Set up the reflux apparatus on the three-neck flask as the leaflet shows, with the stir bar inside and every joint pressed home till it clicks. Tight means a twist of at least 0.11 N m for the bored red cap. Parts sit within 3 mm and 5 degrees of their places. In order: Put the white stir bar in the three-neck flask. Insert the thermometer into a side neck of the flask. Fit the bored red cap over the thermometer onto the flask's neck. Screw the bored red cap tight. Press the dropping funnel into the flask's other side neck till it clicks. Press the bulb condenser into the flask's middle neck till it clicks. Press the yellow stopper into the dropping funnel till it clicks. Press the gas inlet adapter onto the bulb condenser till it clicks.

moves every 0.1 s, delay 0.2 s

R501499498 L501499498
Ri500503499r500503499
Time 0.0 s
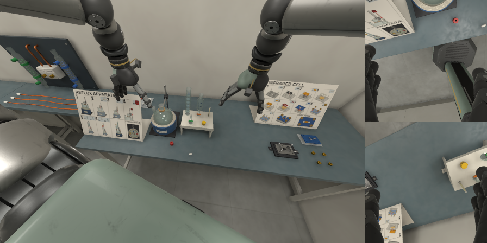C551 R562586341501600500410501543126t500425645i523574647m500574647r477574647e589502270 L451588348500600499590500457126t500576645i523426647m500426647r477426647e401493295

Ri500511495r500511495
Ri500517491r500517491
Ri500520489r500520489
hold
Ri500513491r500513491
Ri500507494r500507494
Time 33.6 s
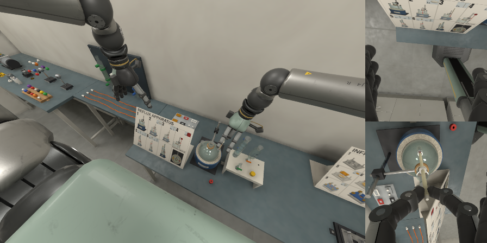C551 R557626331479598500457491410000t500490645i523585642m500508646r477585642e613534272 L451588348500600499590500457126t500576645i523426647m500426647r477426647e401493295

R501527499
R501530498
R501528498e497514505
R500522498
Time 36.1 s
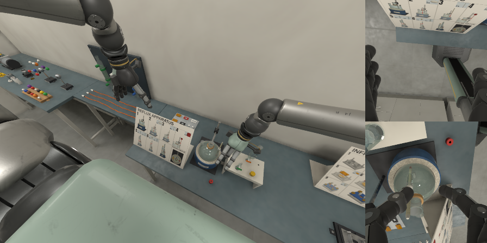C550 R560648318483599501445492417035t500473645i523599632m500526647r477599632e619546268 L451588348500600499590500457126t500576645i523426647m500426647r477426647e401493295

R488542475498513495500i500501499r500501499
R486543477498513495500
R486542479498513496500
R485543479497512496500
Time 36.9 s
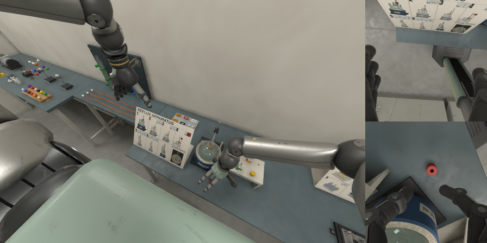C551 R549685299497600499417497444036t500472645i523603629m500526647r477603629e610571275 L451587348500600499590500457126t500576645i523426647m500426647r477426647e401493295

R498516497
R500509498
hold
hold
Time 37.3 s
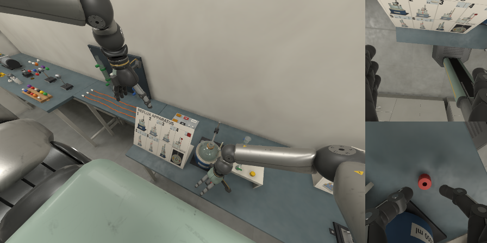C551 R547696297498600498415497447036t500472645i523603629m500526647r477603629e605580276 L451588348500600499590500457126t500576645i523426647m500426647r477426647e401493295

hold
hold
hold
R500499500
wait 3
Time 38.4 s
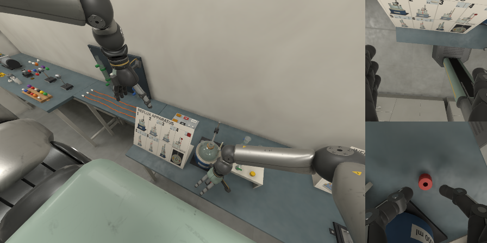C550 R547697297497600499416497446036t500472645i523603629m500526647r477603629e604581276 L451588348500600499590500457126t500576645i523426647m500426647r477426647e401493295

R500510499
R501508499
R501505498
hold
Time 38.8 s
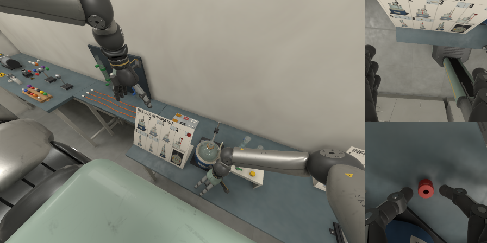C550 R547703297498600499416497446036t500472645i523603629m500526647r477603629e603584275 L451588348500600499590500457126t500576645i523426647m500426647r477426647e401493295

hold
hold
R500498500t500503500m500496500
Rt500505500m500495500
Rm500495500
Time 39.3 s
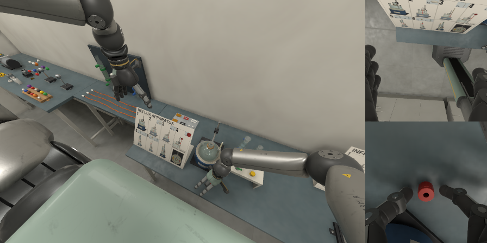C550 R547704297498600499416497446036t500472645i523603629m500526647r477603629e603585275 L451588348500600499590500457126t500576645i523426647m500426647r477426647e401493295

R500500499t500505500m500495500
Rt500505500m500495500
Rt500505500m500495500
Rt500505500m500495500
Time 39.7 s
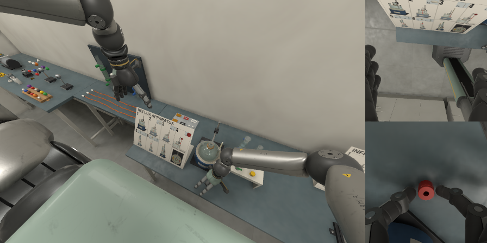C550 R547703297497600499416497446025t500477645i523603629m500520647r477603629e603585275 L451588348500600499590500457126t500576645i523426647m500426647r477426647e401493295

Rt500502500m500498500
Rt500504498i500499501m500493497r500499501
R500498499t500508497i500495504m500485494r500495504
R501490499t500512495i500494505m500480491r500494505
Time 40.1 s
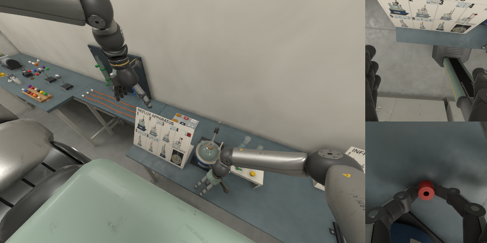C550 R547703297497600499416497446020t500480645i523603629m500518647r477603629e603585275 L451588348500600499590500457126t500576645i523426647m500426647r477426647e401493295

R501480500500499500500i500494505r500494505
R501468502500496500500t500513495i500494505r500494505
R500458504500493500500i500494505m500482493r500494505e505469508
R500453506500488500500i500493505r500493505
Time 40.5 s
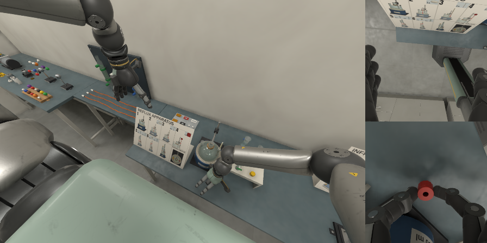C551 R547697298497600499416497445017t500481644i523597634m500516646r477597634e604582275 L451588348500600499590500457126t500576645i523426647m500426647r477426647e401493295

R501450508500483500500t500512496i500493505r500493505
R502451509500482500500i500496503r500496503
R503452510500482500500i500496502r500496502
R504453512500481500500i500499501r500499501
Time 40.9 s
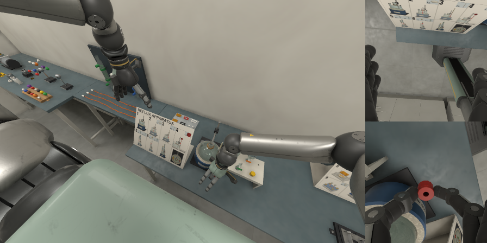C551 R547676301498600499429498429017t500482644i523590639m500516646r477590640e607567278 L451588348500600499590500457126t500576645i523426647m500426647r477426647e401493295

R504452515500481500500
R505454517500482500500i500498501r500498501e496462501
R506456519500481500500i500499500r500499500e495464500
R507457524500481500500
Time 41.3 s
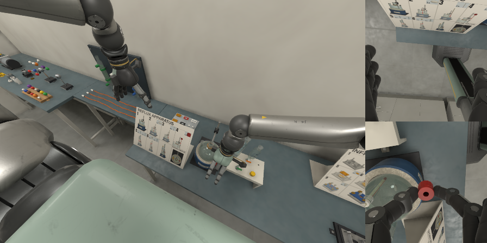C550 R549658306498600499449498414017t500482644i523588641m500516646r477588641e608551278 L451588348500600499590500457126t500576645i523426647m500426647r477426647e401493295

R509460527500482500500i500498501r500498501
R512465533500484500500i500495502r500495502
R513475535500487500500
R512490531500492500500
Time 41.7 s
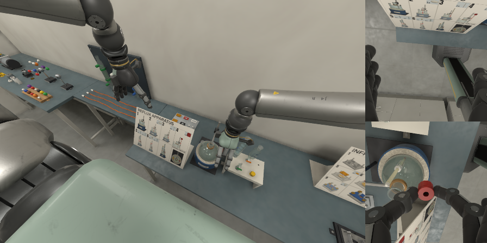C550 R552637319499600498478498402017t500482644i523586641m500516646r477586641e606537278 L451588348500600499590500457126t500576645i523426647m500426647r477426647e401493295

R510503523500496499500i500495502r500495502
R505510511
R502512502501500500500
R501508498
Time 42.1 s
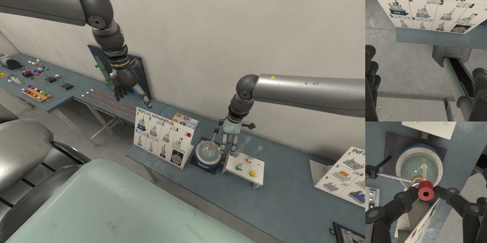C551 R557635331500600497489497401017t500482644i523580644m500516646r477580644e601534280 L451588348500600499590500457126t500576645i523426647m500426647r477426647e401493295

R501502498
hold
hold
hold
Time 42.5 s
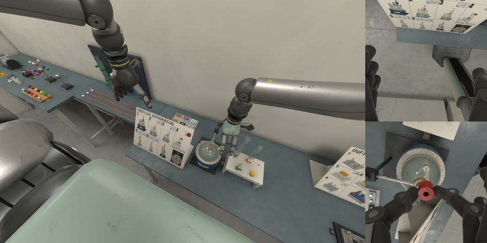C551 R557638332500600498489497401017t500482644i523577645m500516646r477577645e601536281 L451588348500600499590500457126t500576645i523426647m500426647r477426647e401493295

R500500498
R500502496
R500504495
R500504496
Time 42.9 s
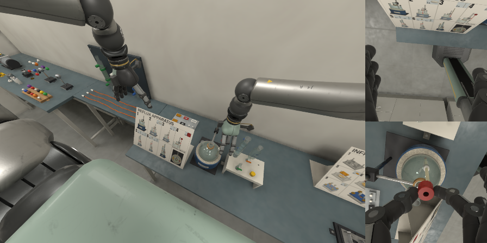C551 R557638332500600498489498401017t500482644i523577645m500516646r477577645e601536281 L451588348500600499590500457126t500576645i523426647m500426647r477426647e401493295

R500504497
R500504498
R500505499
R501505499
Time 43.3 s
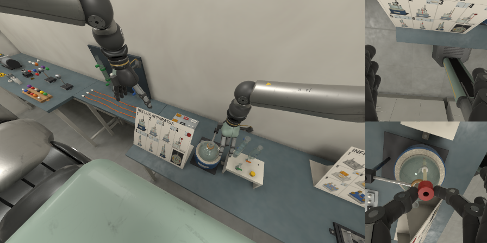C551 R556640331500600498489498401017t500482644i523577645m500516646r477577645e601537281 L451588348500600499590500457126t500576645i523426647m500426647r477426647e401493295

R501504498
R501503498
R500504498
R500504498
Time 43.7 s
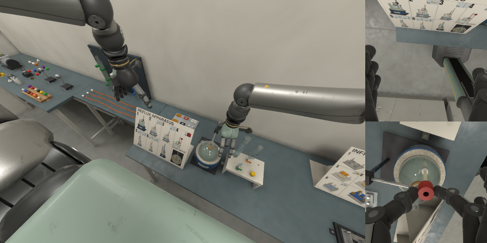C551 R557642331500600498489498401017t500482644i523577645m500516646r477577645e601539281 L451588348500600499590500457126t500576645i523426647m500426647r477426647e401493295

R500504498
R501504499
R501504499
hold
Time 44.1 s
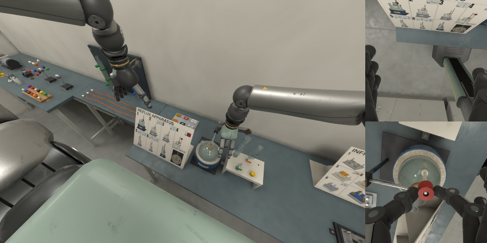C551 R556645331500600498489498401017t500482644i523577645m500516646r477577645e601540282 L451588348500600499590500457126t500576645i523426647m500426647r477426647e401493295

hold
hold
hold
R500502498500497500500
R501505498500494500500
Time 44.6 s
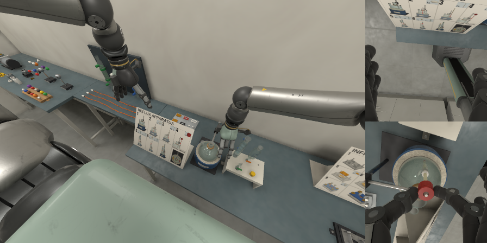C551 R557645331500600498489498401017t500482644i523577645m500516646r477577645e601541282 L451588348500600499590500457126t500576645i523426647m500426647r477426647e401493295

R501508498500492500500
R501509499500490500500e495502503
R501509499500489500500e495502503
R501509498501489500500e495503503
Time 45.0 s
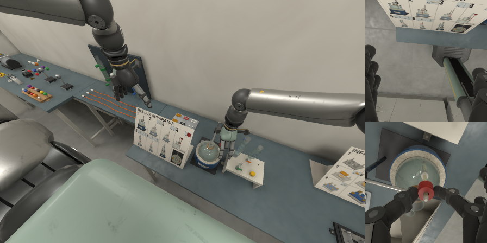C551 R557648331500600497499497400017t500482644i523577645m500516646r477577645e600542282 L451588348500600499590500457126t500576645i523426647m500426647r477426647e401493295

R500510498501490500500e495503503
R500510498500490500500
R501509499500489500500
R501510499500489500500
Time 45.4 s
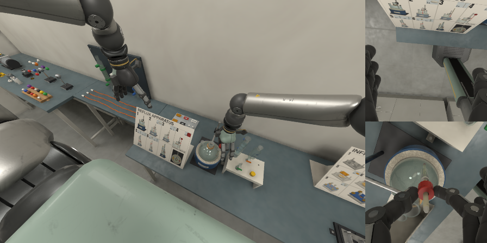C551 R557653331501600498515497401017t500482644i523577645m500516646r477577645e598542283 L451588348500600499590500457126t500576645i523426647m500426647r477426647e401493295

R501510498500489500500
R501509498500490501500
R500507498501492501500
R500506498501494500500
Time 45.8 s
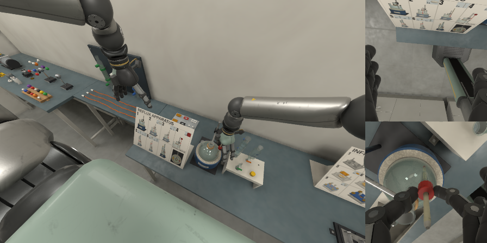C551 R557657331501600497531497405017t500482644i523577645m500516646r477577645e596544285 L451588348500600499590500457126t500576645i523426647m500426647r477426647e401493295

hold
hold
R502500498500523499500t500515494i500501500m500478491r500501500
R502500498500545499500t500523489i500502499m500467482r500502499
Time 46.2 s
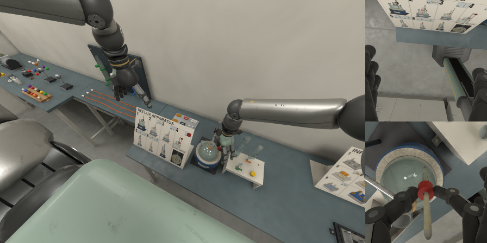C551 R557659331501600498538498408017t500481645i523577645m500516646r477577645e596545285 L451588348500600499590500457126t500576645i523426647m500426647r477426647e401493295

R502500498500552499500t500526486m500463478
R502500498500554499500t500527486i500501500m500463478r500501500
R502500498500554499500i500499500r500499500e505514498
R502500498500555498500t500526487
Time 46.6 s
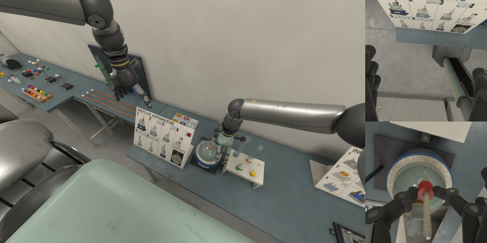C551 R557659331501600498476498403015t500482644i523579644m500515646r477579644e599550284 L451588348500600499590500457126t500576645i523426647m500426647r477426647e401493295

R502500498500553498500i500498501r500498501
R502500498500551498500
R502500497500531499500
hold
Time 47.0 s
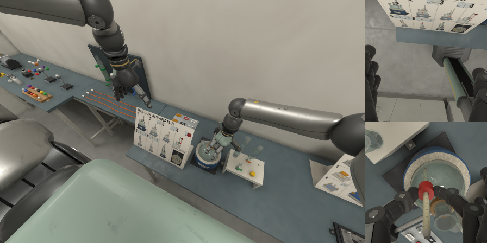C551 R557660331500600498413499451015t500482644i523578645m500515646r477578645e601557283 L451588348500600499590500457126t500576645i523426647m500426647r477426647e401493295

hold
hold
R501499498500500500500
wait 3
R500499498500500500500
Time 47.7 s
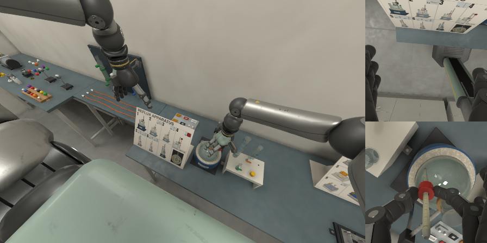C551 R557660331500600498405499468015t500482644i523577645m500515646r477577645e602559282 L451588348500600499590500457126t500576645i523426647m500426647r477426647e401493295

hold
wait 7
R501499498501507499500t500515494m500477490e497497503
R502500497501514499500t500501500m500497500e498493502
R502500497500511499500t500499500m500500501
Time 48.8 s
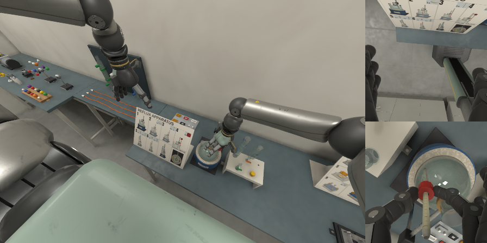C551 R556660331500600497405499470015t500482644i523577645m500515646r477577645e602559282 L451588348500600499590500457126t500576645i523426647m500426647r477426647e401493295

R502500498500499499500m500500499
R502500498500476500500t500499499m500500499
R501500499500454501500m500500499
R501499499501444502500t500497500m500501500
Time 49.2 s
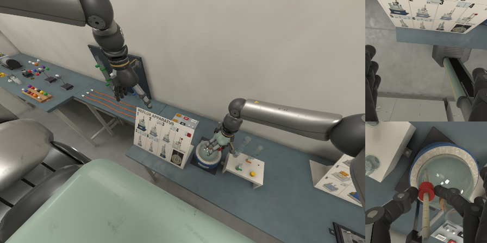C551 R557660331501600498403500474020t500481644i523577645m500518647r477577645e601557283 L451588348500600499590500457126t500576645i523426647m500426647r477426647e401493295

R501499499501443502500m500501499
R500499499500443502500t500498500
R500499500500443502500t500501500
R500499500501443502500t500499500i500512494m500502500r500512494
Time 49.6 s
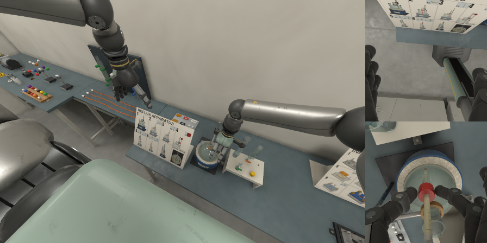C551 R557660331500600498454498411023t500479644i523577645m500519646r477577645e600552283 L451588348500600499590500457126t500576645i523426647m500426647r477426647e401493295

R500499499501445502500t500499501i500516491m500502501r500516491
R500499498500465501500i500518489r500518489
R500499498500487500500i500513491r500513491
Ri500510492r500510492
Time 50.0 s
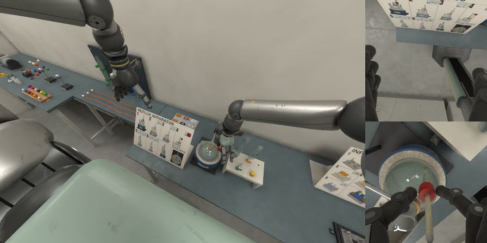C551 R557660331500600498534498406026t500478644i523589640m500521646r477589640e597546285 L451588348500600499590500457126t500576645i523426647m500426647r477426647e401493295

Ri500507494r500507494
Rt500501500i500505496m500499500r500505496
Rt500505500m500495500
R501499498500502500500
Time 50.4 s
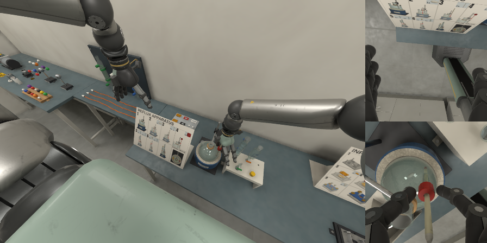C551 R557660331500600498539498408027t500477645i523600631m500522647r477600631e596545285 L451588348500600499590500457126t500576645i523426647m500426647r477426647e401493295

Rt500505500m500495500
R501499499500504500500t500502500m500498500
R500499499500521500500t500509497i500499501m500486495r500499501
R500499498500541499500t500519492i500496504m500471486r500496504
